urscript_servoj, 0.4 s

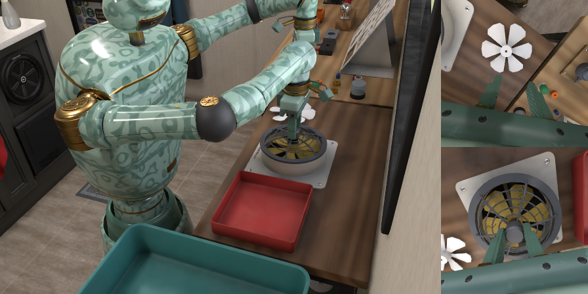R joints 111 -3 -87 71 -123 116 -141, 516 76 93, 1 1 -100, -5 -100 -1, 31. L joints 112 66 -76 108 155 -141 -61, 470 347 157, 0 -1 -100, -34 94 0, 44. Torso joints 218. Base. Camera 725 -830 714, -35 73 -58, 92 38 -7
servoj([1.9303, -0.0572, -1.5135, 1.2437, -2.1526, 2.0259, -2.4618]) # right
rq_move(184) # right
servoj([1.9554, 1.1485, -1.3248, 1.8785, 2.7049, -2.4561, -1.0703]) # left
rq_move(153) # left
set_torso([0.218])
set_base([0.000, 0.000, 0.0000])

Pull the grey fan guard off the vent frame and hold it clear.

servoj([1.9580, -0.0619, -1.5113, 1.2226, -2.1344, 2.0449, -2.4851]) # right
rq_move(255) # right
servoj([1.9394, 1.1482, -1.3256, 1.8747, 2.6837, -2.4415, -1.5732]) # left
set_torso([0.222])
